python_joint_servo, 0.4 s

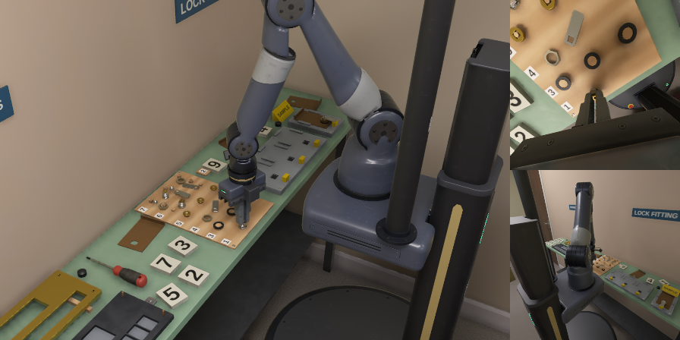R joints -35 42 118 1 21 55, 309 177 30, -2 0 -100, -36 -93 1, 7. Torso joints 473. Base. Camera -260 1253 1008, 37 -74 -57, -89 -46 2
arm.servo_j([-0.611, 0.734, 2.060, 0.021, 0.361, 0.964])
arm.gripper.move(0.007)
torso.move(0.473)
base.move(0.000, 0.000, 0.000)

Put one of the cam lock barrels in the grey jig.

arm.servo_j([-0.570, 0.611, 2.091, 0.009, 0.450, 0.880])
arm.gripper.move(0.000)
